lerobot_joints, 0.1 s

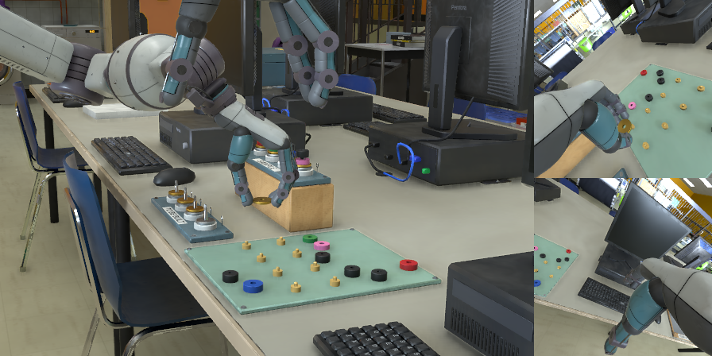R joints 83 90 -39 129 75 -72 41, 585 -420 342, 0 0 -100, 100 0 0, 119, tips 21 -14 152, 30 130 154, 6 130 155. L joints 85 43 -68 117 33 -81 63, 704 92 94, 1 2 -100, -100 9 -1, 28, tips 21 -32 153, 33 -82 154, 9 -80 154. Torso joints 406. Base. Camera 459 -1159 428, 19 95 -23, 98 -20 1
{"right_j1.pos": 82.6, "right_j2.pos": 90.1, "right_j3.pos": -39.3, "right_j4.pos": 128.8, "right_j5.pos": 75.0, "right_j6.pos": -71.9, "right_j7.pos": 41.2, "right_grip.pos": 100, "right_thumb_x.pos": 21.3, "right_thumb_y.pos": -13.6, "right_thumb_z.pos": 151.9, "right_index_x.pos": 29.9, "right_index_y.pos": 129.6, "right_index_z.pos": 153.6, "right_middle_x.pos": 5.7, "right_middle_y.pos": 130.2, "right_middle_z.pos": 154.5, "left_j1.pos": 85.0, "left_j2.pos": 43.1, "left_j3.pos": -68.4, "left_j4.pos": 117.3, "left_j5.pos": 32.9, "left_j6.pos": -81.2, "left_j7.pos": 62.7, "left_grip.pos": 24, "left_thumb_x.pos": 21.3, "left_thumb_y.pos": -32.5, "left_thumb_z.pos": 153.4, "left_index_x.pos": 33.3, "left_index_y.pos": -81.9, "left_index_z.pos": 154.3, "left_middle_x.pos": 9.1, "left_middle_y.pos": -79.8, "left_middle_z.pos": 154.5, "t1.pos": 406.1, "forward.pos": 0.0, "left.pos": 0.0, "turn_left.pos": 0.0}

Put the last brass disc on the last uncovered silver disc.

{"right_j1.pos": 82.7, "right_j2.pos": 90.0, "right_j3.pos": -39.2, "right_j4.pos": 128.8, "right_j5.pos": 75.0, "right_j6.pos": -72.2, "right_j7.pos": 41.2, "right_grip.pos": 100, "right_thumb_x.pos": 21.2, "right_thumb_y.pos": -13.5, "right_thumb_z.pos": 151.9, "right_index_x.pos": 30.0, "right_index_y.pos": 129.5, "right_index_z.pos": 153.6, "right_middle_x.pos": 5.7, "right_middle_y.pos": 130.2, "right_middle_z.pos": 154.5, "left_j1.pos": 84.7, "left_j2.pos": 49.3, "left_j3.pos": -68.5, "left_j4.pos": 120.1, "left_j5.pos": 38.1, "left_j6.pos": -73.0, "left_j7.pos": 54.5, "left_grip.pos": 11, "left_thumb_x.pos": 21.4, "left_thumb_y.pos": -39.4, "left_thumb_z.pos": 152.1, "left_index_x.pos": 32.8, "left_index_y.pos": -79.1, "left_index_z.pos": 153.6, "left_middle_x.pos": 8.9, "left_middle_y.pos": -76.1, "left_middle_z.pos": 153.3, "t1.pos": 405.7, "forward.pos": 0.0, "left.pos": 0.2, "turn_left.pos": 0.0}
